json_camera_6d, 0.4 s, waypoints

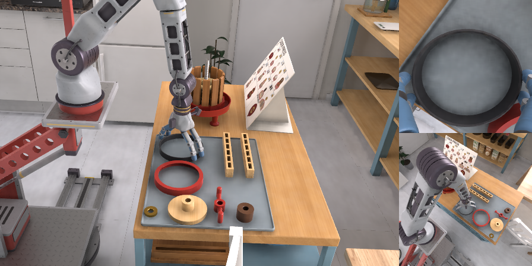R -70 51 1506, -6 85 53, 71 41 -58, 126, tips 19 -90 136, 18 90 136, -18 90 136, -18 -90 136. Base. Camera 859, 5 -85 -53
{"arm": {"position": [-0.070, 0.051, 1.506], "rotation": [0.706, -0.343, 0.619, 0.706, 0.410, -0.578], "gripper": 0.126, "thumb": [0.019, -0.090, 0.136], "index": [0.018, 0.090, 0.136], "middle": [-0.018, 0.090, 0.136], "ring": [-0.018, -0.090, 0.136]}, "base": [0.000, 0.000, 0.000]}

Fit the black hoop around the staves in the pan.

{"arm": {"position": [-0.070, 0.056, 1.509], "rotation": [0.707, -0.344, 0.619, 0.706, 0.409, -0.579], "gripper": 0.126, "thumb": [0.019, -0.075, 0.144], "index": [0.018, 0.069, 0.145], "middle": [-0.018, 0.069, 0.145], "ring": [-0.018, -0.069, 0.145]}, "base": [0.000, 0.000, 0.000]}
